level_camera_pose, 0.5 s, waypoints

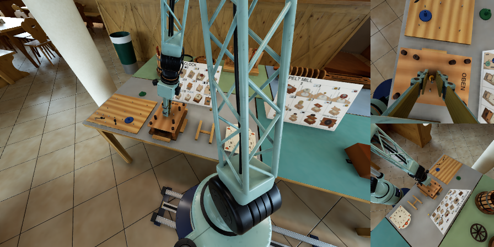R -119 568 570, -17 98 5, 29 0 96, 27. Base. Head -30 50. Camera 671, 0 77 64, 100 0 0
R470642393483598505529500596027 B500500500 E500500

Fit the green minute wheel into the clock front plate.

R470625393483598506529500596027
